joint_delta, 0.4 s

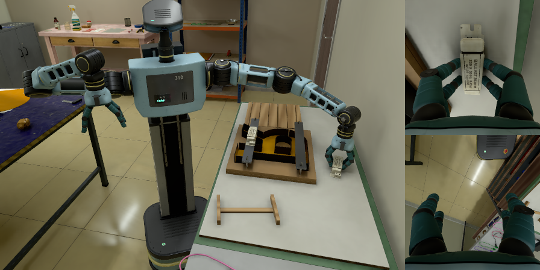R joints 129 73 -96 125 -62 109 146, 337 -269 316, 0 0 -100, 0 100 0, 112, tips 19 -66 131, 19 66 131, -19 66 131, -19 -66 131. L joints 81 70 -100 46 -79 74 24, 441 638 37, 0 0 -100, 64 76 0, 31, tips 19 23 130, 19 -24 131, -19 -24 131, -19 23 131. Torso joints 692. Base. Camera 1315 -144 794, -84 19 -50, 24 97 -3

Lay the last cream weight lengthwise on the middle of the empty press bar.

R500502500501500500500500r500500500 L513509502515490510507484t500472486i500545473m500545473r500457474
